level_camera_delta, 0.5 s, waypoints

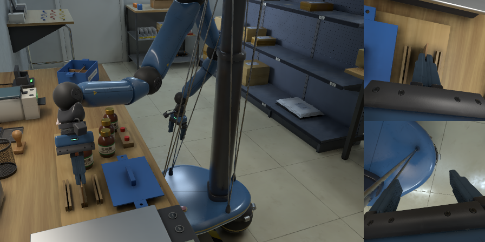R -11 938 1693, -10 99 -4, -66 -4 75, 94. L -256 537 711, 17 88 -44, -93 0 -36, 2. Base. Camera 1465, 1 45 89, 100 -2 0

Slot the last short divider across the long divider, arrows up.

R500500500 L500376499500500500498 B500500500
